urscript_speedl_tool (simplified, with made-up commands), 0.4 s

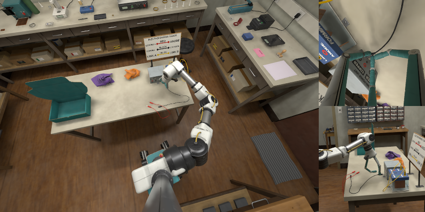R 48 950 661, -7 94 33, -73 17 -66, 9, tips 0 -9 200, 12 7 167, -8 7 200. Base. Camera 1820, 0 92 40, 100 0 0

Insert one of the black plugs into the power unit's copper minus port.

speedl(in_tool([-0.001, -0.001, 0.000, 0.00, 0.00, 0.02]), a=5)
rq_move(255)
set_thumb([0.000, 0.000, 0.000])
set_index([0.000, 0.000, 0.000])
set_middle([0.000, 0.000, 0.000])
set_base([0.000, 0.000, 0.000])
